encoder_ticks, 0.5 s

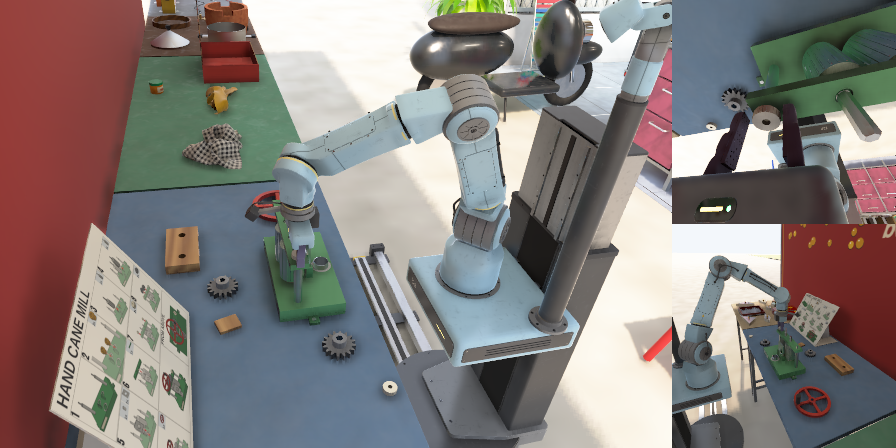R joints -44 28 -52 105 6 69 145, 520 49 967, 0 -1 -100, -3 -100 1, 41. Torso joints 436. Base. Camera 690 934 1650, -23 -79 -57, -97 24 5
1545,2366,1457,3245,2117,2836,3694,41,436,0,0,2048

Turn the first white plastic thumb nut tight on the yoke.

1690,2334,1678,3203,2010,2813,3080,41,436,0,0,2048
